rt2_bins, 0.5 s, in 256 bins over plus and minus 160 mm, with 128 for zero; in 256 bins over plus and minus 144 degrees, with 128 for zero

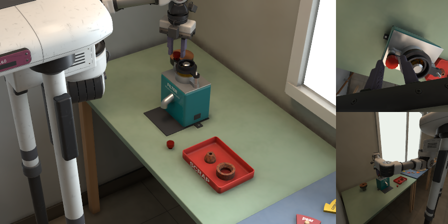R 688 215 222, 0 0 -100, 55 -83 0, 34. Base. Camera -245 -1120 1212, 44 66 -61, 83 -55 2

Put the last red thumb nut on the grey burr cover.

0 128 128 129 128 128 128 168 128 128 128
